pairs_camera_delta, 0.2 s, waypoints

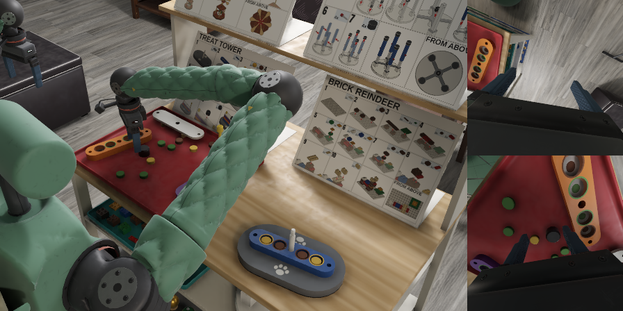R -309 -43 1561, 0 80 60, -41 -55 73, 68. L -647 -240 1560, -1 80 61, -86 -32 40, 110. Camera 989, 1 -79 -61

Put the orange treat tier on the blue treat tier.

R: position x=-58 y=-34 z=+47 rotation rx=+0.4 ry=-8.4 rz=-6.2 | L: position x=+0 y=+0 z=+0 rotation rx=+0.1 ry=+0.0 rz=+0.0
